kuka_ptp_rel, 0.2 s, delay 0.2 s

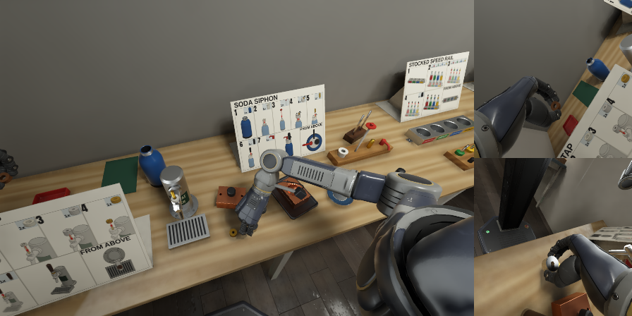R joints 54 60 -103 86 97 -78 -96, 362 -156 73, 1 0 -100, -59 81 -1, 27, tips 15 26 124, 24 68 125, 6 68 125, -9 40 58, -21 40 53. L joints 68 55 -39 109 59 -89 -19, 492 363 378, 32 12 -94, -89 39 -25, 14, tips 15 -31 124, 24 -60 125, 6 -60 125, -10 -43 56, -22 -42 51. Torso joints 667. Base. Head -17 49. Camera 108 -23 726, 63 -20 -75, -30 -95 0

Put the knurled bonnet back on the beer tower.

R: PTP_REL {A1 -3.87, A2 3.21, A3 4.19, A4 3.15, A5 1.22, A6 -0.52, A7 2.01}
R: GRIP(12.9)
R: SET_ring({ring_x -0.9, ring_y 1.6, ring_z -1.3})
L: PTP_REL {A1 0.08, A2 -0.25, A3 -0.11, A4 0.09, A5 -0.12, A6 0.10, A7 -0.11}
L: GRIP(0.2)
SET_torso({t1 1.3})
